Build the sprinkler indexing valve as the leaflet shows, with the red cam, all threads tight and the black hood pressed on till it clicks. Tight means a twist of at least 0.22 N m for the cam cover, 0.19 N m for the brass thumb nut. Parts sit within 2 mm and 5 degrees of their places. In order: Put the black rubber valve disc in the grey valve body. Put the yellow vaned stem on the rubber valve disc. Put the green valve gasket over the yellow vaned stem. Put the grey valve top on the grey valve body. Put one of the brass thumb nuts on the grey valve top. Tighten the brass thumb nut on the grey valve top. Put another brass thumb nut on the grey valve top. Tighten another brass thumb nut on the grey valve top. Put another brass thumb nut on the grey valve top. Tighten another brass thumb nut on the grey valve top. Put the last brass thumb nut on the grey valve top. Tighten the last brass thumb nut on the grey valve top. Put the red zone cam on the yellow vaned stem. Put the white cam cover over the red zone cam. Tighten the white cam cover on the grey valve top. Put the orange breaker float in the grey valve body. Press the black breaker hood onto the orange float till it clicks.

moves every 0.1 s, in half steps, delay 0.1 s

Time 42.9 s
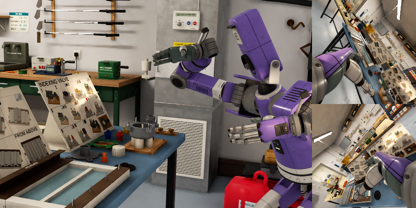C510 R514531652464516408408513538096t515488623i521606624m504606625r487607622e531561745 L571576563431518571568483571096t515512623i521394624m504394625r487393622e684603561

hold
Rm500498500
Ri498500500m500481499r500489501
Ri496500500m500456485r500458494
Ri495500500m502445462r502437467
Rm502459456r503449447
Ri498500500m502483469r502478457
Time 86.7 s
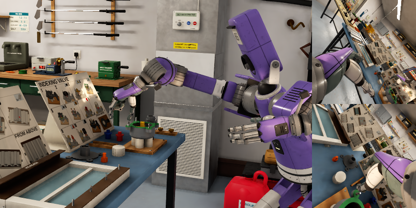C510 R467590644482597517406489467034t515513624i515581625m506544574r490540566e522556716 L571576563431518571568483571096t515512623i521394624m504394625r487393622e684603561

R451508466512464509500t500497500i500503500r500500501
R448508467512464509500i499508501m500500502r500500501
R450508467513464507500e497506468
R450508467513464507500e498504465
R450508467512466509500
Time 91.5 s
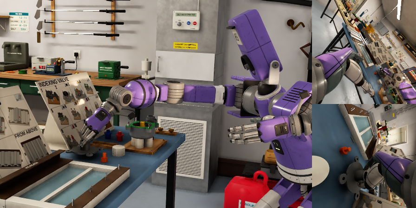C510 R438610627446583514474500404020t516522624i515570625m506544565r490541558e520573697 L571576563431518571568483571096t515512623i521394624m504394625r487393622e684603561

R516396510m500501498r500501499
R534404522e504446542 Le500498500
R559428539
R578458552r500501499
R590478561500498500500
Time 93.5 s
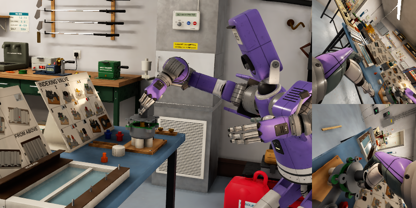C510 R490587660446583513475500403020t516522624i515570625m506545563r490543555e534561749 L571576563431518571568483571096t515512623i521394624m504394625r487393622e684602561

R500504500501494496500
R500506500
R500510500
R500512500
R500512500
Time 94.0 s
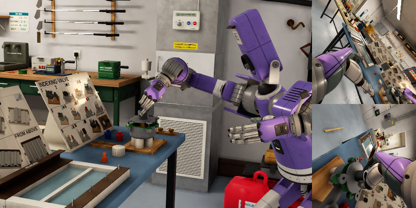C510 R490589660447584512478500402020t516522624i515570625m506545563r490543555e534562749 L571576563431518571568483571096t515512623i521394624m504394625r487393622e684602561

R502512500
R500512500
R500512500
R500510500
R502510500
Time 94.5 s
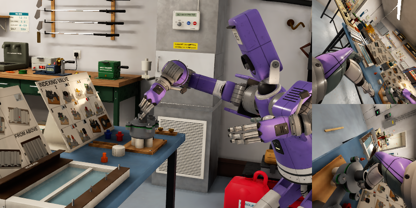C510 R490593660447584512478501402020t516522624i515570625m506545563r490543555e534563750 L571576563431518571568483571096t515512623i521394624m504394625r487393622e684602561

R500508500
hold
R500502500
R500500500
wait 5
Rt500507499i501493499
Rt500502500i500498500
Rt500499500i500501500
Rt500499500i500501500
Rt500498500i500502500
Rt500498500i500502500
Rt500496500i500504500
Rm500499503r500499503
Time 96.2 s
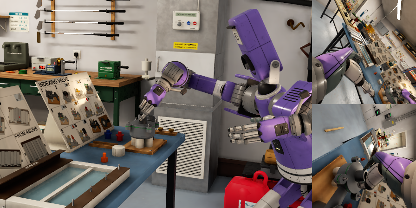C510 R490594660447584512478501402024t515520624i515573625m506545563r490543555e534564750 L571576563431518571568483571096t515512623i521394624m504394625r487393622e684602561

Ri500503500m500499507r500499505
Rm500498507r500499505
Rt500499500m500500506r500499506
Rm500500505r500499505
Rr500499504
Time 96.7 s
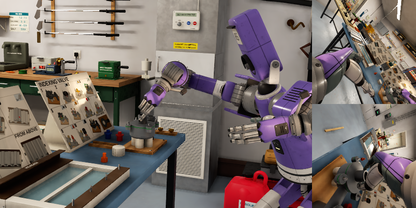C510 R490594660447584512478500402028t515517624i515577625m506543570r490541561e534564750 L571576563431518571568483571096t515512623i521394624m504394625r487393622e684602561

hold
Rr500500501
R500494500r500500501
R500470500499500498500
R504448509497502495500
R519452542496508491500
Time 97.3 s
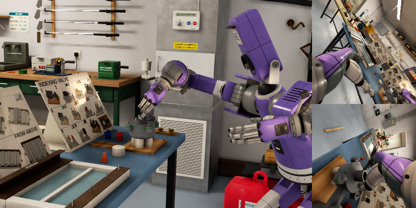C510 R490591660448584512478500402029t515516624i515577625m506543574r490540566e534563750 L571576563431518571568483571096t515512623i521394624m504394625r487393622e684602561

R535470576494512484500
R547490596492514482500
R550502600491514479500
R550508600491516479500
R548510600493514480500
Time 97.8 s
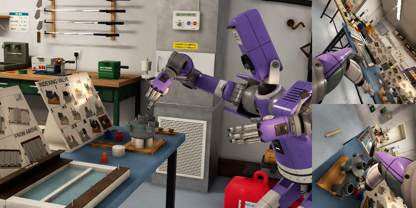C510 R500585679460591511468497405029t515516624i515577625m506543574r490540566e545566763 L571576563431518571569483571096t515512623i521394624m504394625r487393622e684602561

R548510602493514480500
R548510600493514480500
R549516602493516478500
R547524596493514480500e588546536 Le502500500
R538550581491514479500e588552527
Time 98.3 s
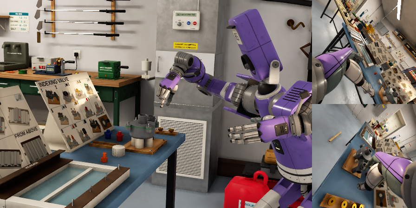C510 R513588705478597508456497410029t515516624i515577625m506543574r490540566e568575778 L571576563431518571569483571096t515512623i521394624m504394625r487393622e684602561

R530574565491514479500e582544518
R517590539493514480500e564528509
R506590518494512482500
R499576504495510486500
R500556502496508491500
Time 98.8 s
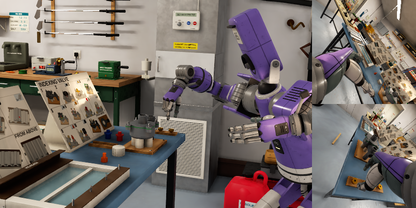C510 R520606719496600501445499417029t515516624i515577625m506543574r490540566e587585783 L571576563431518571568483571096t515512623i521394624m504394625r487393622e684602561

R500530500
hold
hold
hold
hold
R500512500t500503500i500497500
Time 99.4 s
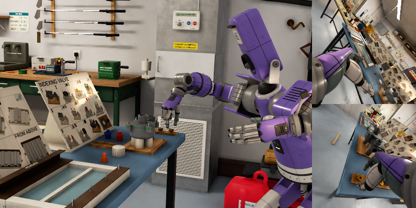C510 R520614719500600500442500419029t515516624i515577625m506543574r490540566e589585783 L571576563431518571568483571096t515512623i521394624m504394625r487393622e684602561

R500524502t500505500i500495500
R500528502500500498500t500501500i500499500
R500522500t501511498i501490498m500500499r500500499
R500512500t500501500i500498500m500500501r500499500
R500504500t500508499i500492499m500501500r500500499
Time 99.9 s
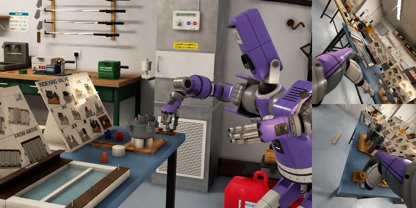C510 R520619719501600500442500419018t516523623i516570624m506543573r490540566e590585783 L571576563431518571568483571096t515512623i521394624m504394625r487393622e684602561

Rt501518496i502482496m500500497r500500497
Rt500498501i500503501m500500501r500500501
Rt499495501i499505501m500500501
Rt500499500i499500500m500500501r500500501
Rt500508498i500491498m500500497r500500497
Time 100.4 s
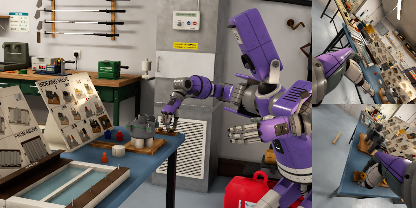C510 R520619719501600500442500419017t515525624i515569625m506543574r490540566e590585783 L571576563431518571568483571096t515512623i521394624m504394625r487393622e684602561

hold
Rt500498501i500503501m500500502r500500501
Rt500500501i501500500m500500502
Rt501505499i501495499m500500499r500501499
Rt501507499i501493499m500500497r500500497
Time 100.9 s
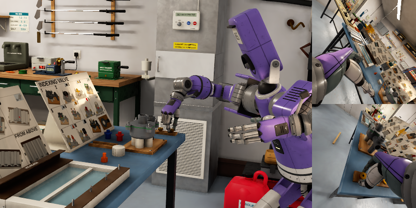C510 R520619719501600500442500419012t515527624i516566625m507543573r490540565e590585783 L571576563431518571568483571096t515512623i521394624m504394625r487393622e684602561

Rt500507499i500494499m500500497r500500497
Ri500494499m500500497r500500497
Rt500507498i500493498m500500497r500500497
Ri501492498m500500497
Rt500508498m500500497r500501497
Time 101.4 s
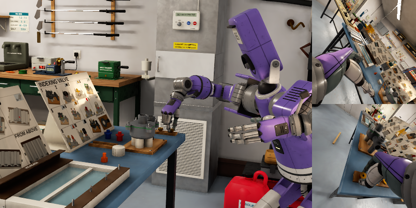C510 R520619719501600500442500419010t515529624i515564625m507543568r490540560e590585783 L571576563431518571568483571096t515512623i521394624m504394625r487393622e684602561

hold
Rm500500497r500501498
R500496500e498506500
R500474500m500501498r500501498e490508498
R499448498
